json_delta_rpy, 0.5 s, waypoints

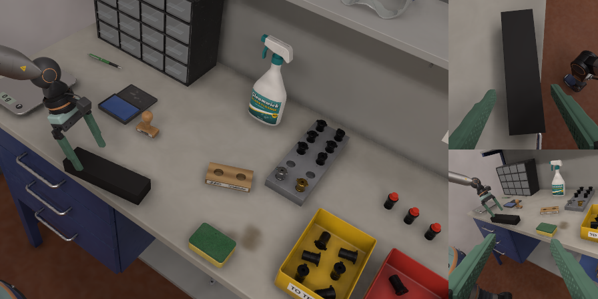R 406 -107 278, 4 96 -28, 94 -13 -31, 80. L 239 500 75, 33 -24 -92, -58 -82 1, 80. Camera 342 -280 917, 20 66 -72, 98 -18 11

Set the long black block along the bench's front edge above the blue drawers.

{"right": {"position": {"x": 0.0, "y": -0.1, "z": 0.0}}, "left": {"position": {"x": 36.2, "y": -26.1, "z": -44.0}, "rotation": {"roll": 0.0, "pitch": 0.1, "yaw": 0.4}}}
